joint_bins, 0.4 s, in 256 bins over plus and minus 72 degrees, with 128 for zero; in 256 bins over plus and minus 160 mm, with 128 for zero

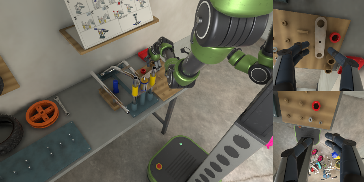R joints 7 -22 118 40 -106 81, 309 -181 144, 0 0 -100, 18 -98 0, 35, tips 0 -26 145, 12 26 147, -12 26 147. L joints -40 19 62 -30 -51 -130, 526 -98 69, 0 0 -100, 100 -6 0, 49, tips 0 34 146, 12 -32 147, -12 -32 146. Torso joints 795. Base. Camera -62 656 960, 44 -46 -77, -69 -72 4

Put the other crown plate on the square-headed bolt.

128 128 128 128 128 128 70 128 128 128 128 128 128 128 128 128 128 128 127 129 129 127 99 128 128 128 128 128 128 128 128 128 128 128 128 128
